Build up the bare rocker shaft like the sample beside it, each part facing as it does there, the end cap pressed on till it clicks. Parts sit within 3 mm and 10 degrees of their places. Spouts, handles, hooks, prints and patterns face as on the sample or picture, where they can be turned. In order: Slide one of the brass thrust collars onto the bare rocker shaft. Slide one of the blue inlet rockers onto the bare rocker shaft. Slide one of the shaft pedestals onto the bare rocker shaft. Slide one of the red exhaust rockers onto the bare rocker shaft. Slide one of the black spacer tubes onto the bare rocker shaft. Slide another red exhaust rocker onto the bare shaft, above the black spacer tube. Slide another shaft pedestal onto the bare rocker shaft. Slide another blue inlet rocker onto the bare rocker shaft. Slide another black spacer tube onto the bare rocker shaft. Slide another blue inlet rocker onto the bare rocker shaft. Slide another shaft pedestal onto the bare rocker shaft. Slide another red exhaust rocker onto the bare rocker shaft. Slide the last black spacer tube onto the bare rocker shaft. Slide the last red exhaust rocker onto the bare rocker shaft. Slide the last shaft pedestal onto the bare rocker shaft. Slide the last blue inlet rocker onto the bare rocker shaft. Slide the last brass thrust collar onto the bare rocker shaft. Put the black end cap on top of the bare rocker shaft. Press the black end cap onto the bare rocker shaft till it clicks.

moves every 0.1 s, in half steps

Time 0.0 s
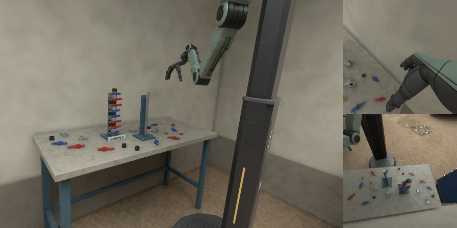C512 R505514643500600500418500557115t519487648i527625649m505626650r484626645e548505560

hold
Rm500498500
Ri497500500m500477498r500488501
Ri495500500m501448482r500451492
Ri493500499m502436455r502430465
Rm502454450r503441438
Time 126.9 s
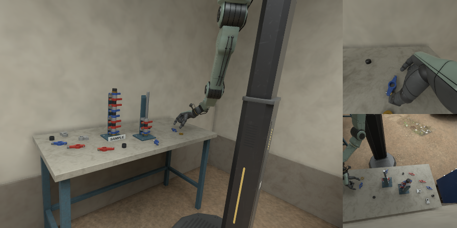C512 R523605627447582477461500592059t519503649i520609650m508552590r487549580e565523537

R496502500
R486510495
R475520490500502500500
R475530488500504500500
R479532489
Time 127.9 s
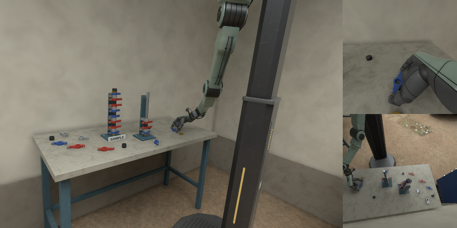C512 R517614625447582478462500593059t520502649i520609650m508552590r487549580e563521540

Rt500503500i500499500
Rt500506500i500496500
hold
Rt499506500i500495500
Rt499505500i500495500
Rt499505500i500495500
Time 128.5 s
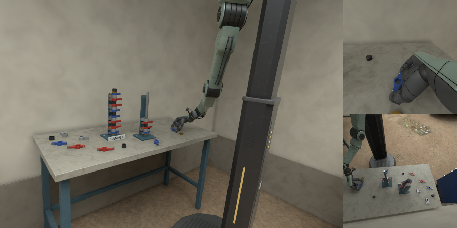C512 R517614625447582478462500593050t520508648i520604650m508552590r487549580e563521540

Rt499502500i500499500
Rt499509500i500492500m500500498r500500498
Rt500516500i501485500m500499496r500500496
Rt500521499i501480499
Rm500500496r500500496
R500496500t500521498i501480498m500500496r500500497
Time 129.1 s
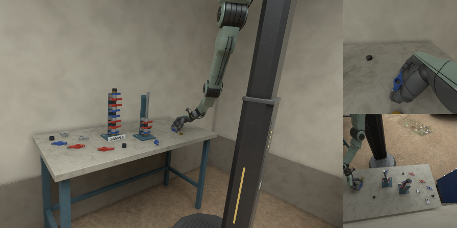C512 R517614625447582478462500593047t520511649i519602650m508552584r487549575e563521540

R500488500m500500496r500500497
R498476500m500500496r500501497
R498468500
R500472500t502520498m500500496r500501497
R500478500
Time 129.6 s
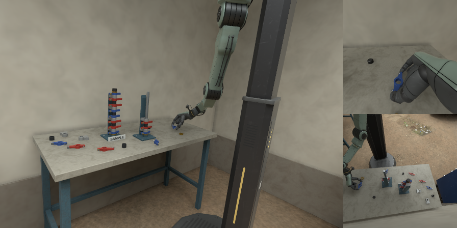C512 R517608625447582478462500593047t519511649i519602650m508552578r487550570e563524535

R500488500m500501497r500501497
hold
hold
Rm500501499r500501499
R500494498
R498476494500504500500
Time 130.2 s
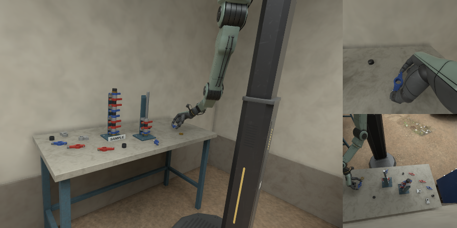C512 R517606625447582478462500593048t519511649i519602650m508554576r487552568e563525534

R495456486500506500500
R488448475500510500500
R484448467500514500500
R481450463500516502500
R479448457500518502500
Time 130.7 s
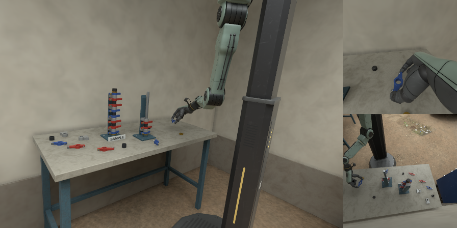C512 R513593618445582485473500596048t519511649i519602650m508554576r487552568e562531515

R479446451500520500500
R476442448500522500500
R472438442498526502500
R468434438498528502500
R468436438500528502500
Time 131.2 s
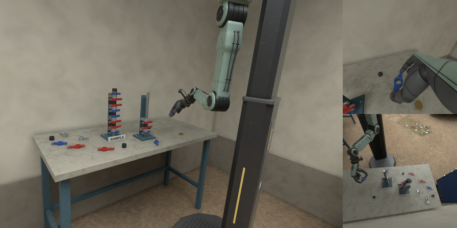C512 R507578605443582496494500600048t519511649i519602650m508554576r487552568e563533491

R470438438500528502500
R470440440498526502500
R468442442498526502500
R468444444500526500500
R468444448500526500500
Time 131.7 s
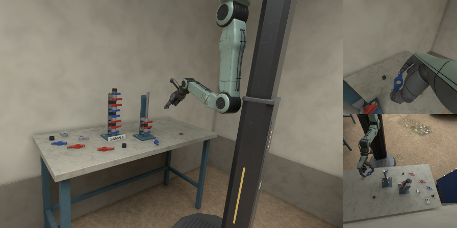C512 R497560588445582514523499597048t519511649i519602650m508554576r487552568e572532479

R466446450498524500500
R465448452498524500500
R461448457498526500500
R459450459498524500500
R453448459498526500500
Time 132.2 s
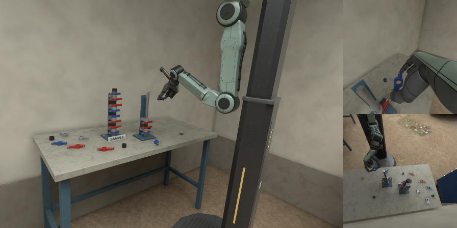C512 R488544576449582528547499588048t519511649i519602650m508554576r487552568e572533486

R443444462498530500500
R434444471498530500500
R427450483496528498500
R429458495496526498500
R442470500498520500500
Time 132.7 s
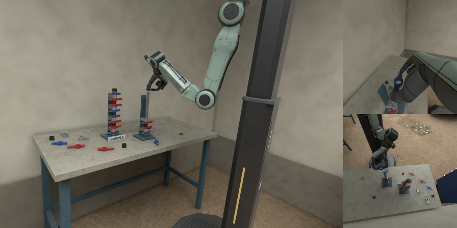C512 R471530570459582540570500572048t519511649i519602650m508554576r487552568e545532498

R458484503498512500500
R478500502498506500500
R492510501
R498512500
R500510500
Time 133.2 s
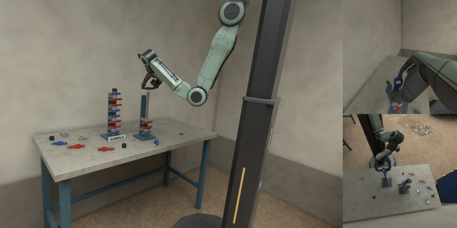C512 R465530570461582542574500567048t519511649i519602650m508554576r487552568e537530500

R500504500
hold
hold
R500510500500502500500
R500520500
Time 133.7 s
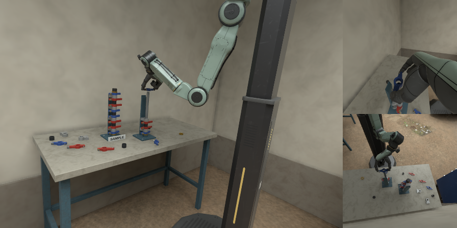C512 R465532570461582543574500567048t519511649i519602650m508554576r487552568e538530500

R500524500
R500524500
R502526500
R500532500
R500550500
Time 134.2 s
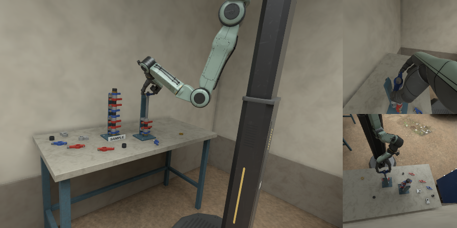C512 R465540570461582543575500567048t519511648i519602650m508554576r487552568e541531499

R500568500
R500582500
R500590500
R500592500
R500590500
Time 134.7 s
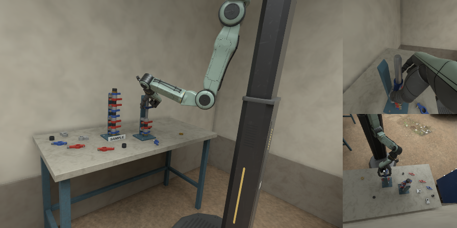C512 R465564570462582543575500567048t519511648i518602650m508554576r487552568e547532497

R500580500
R500568500
R500550500
R500532500
R500516500
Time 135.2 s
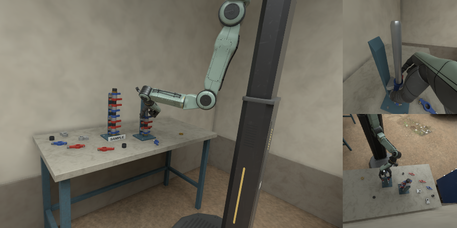C512 R465579570461582543574500567048t519511648i518602650m508554576r487552568e548532497

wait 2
Rt500510500i501490500
Rt499500500i499500500
Rt500499500i500501500
hold
R500502500t500499500i500501500
hold
Rt500495500i500504500m500500501r500500501
Rt500494500i501506500m500499506r500498505
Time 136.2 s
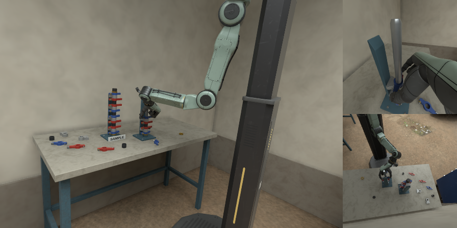C512 R465579570461582543574500567053t519507649i518606650m508554576r487552568e548532497

Rt500496500i501504500m500499507r500497508
Ri501501500m500500507r500497508
R507498491m500500507r500499506
R518492477m500500506r500500504
R523492458t500504500i500495500m500500505r500500503
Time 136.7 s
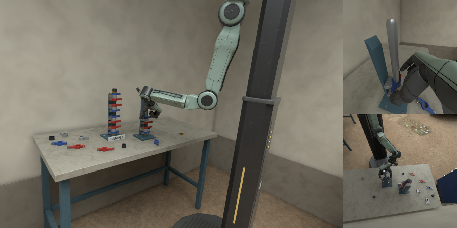C512 R467579568461582543574500567058t519503649i519609650m508552587r487548578e551533496

R518498439500496498500t500508500i500492500
R502510422498492498500t500511500i500489500
R484522411496492498500t500511500i500489500
R466532410496490496500t500511500i500489500
R454536411496488496500t500510500i500489500
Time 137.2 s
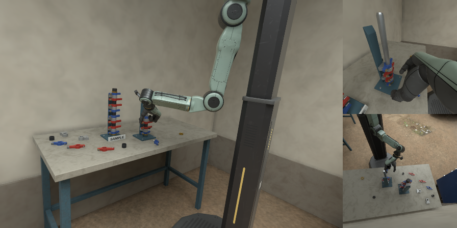C512 R466581549460583540571500571039t519516649i519596650m508553590r487548580e554533493

R450538413496486496500t500509500i500490500
R446540416496486496500t500508500i500496500
R444542420496488496500t500502500i500497500
R444544424496488496500t500502500
R451544433496488496500t501502500i501496500m500500499r500500499
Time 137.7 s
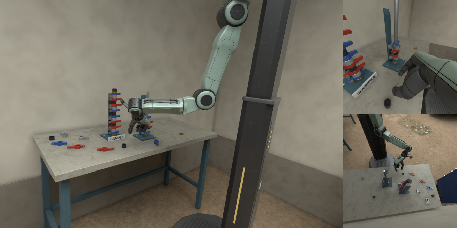C512 R450594523459585533561499579023t519526649i520585650m508553590r487548580e541531489

R464542448496490498500t501500500i500500501m499500500r500501500
R476536468496494498500t500503500i500498500r500501500
R489530489t500501500i499500500m500500501r500500501
R498522500498498500500
R500514504t500499500
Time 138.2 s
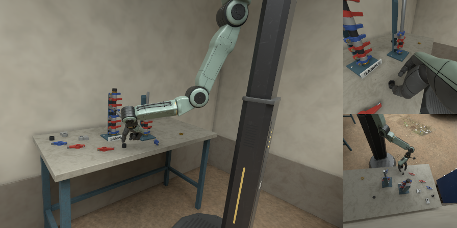C512 R445603516459586529558499582020t520529649i520584650m508552590r487549580e533529486

R500508504
hold
hold
R489510509
R479522516
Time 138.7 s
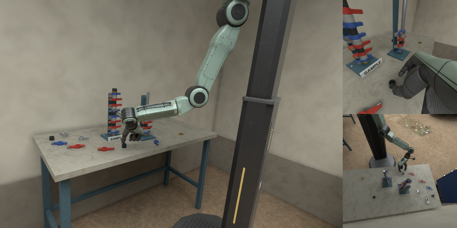C512 R444605517459586529557500582021t519528649i520584650m508552590r487548580e532528486

R477530516
R481530511
R490526507
R500520502
hold
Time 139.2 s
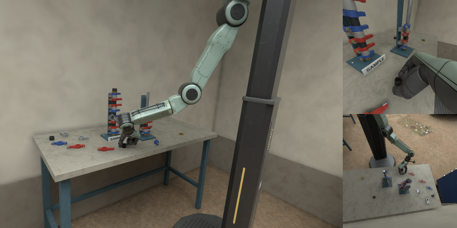C512 R440613520459586529557500582021t519528649i520584650m508552590r487548580e524525486

hold
R500500500t500502500i500498500
Rt500505500i501495500
Ri501495500
Rt500504500i501495500
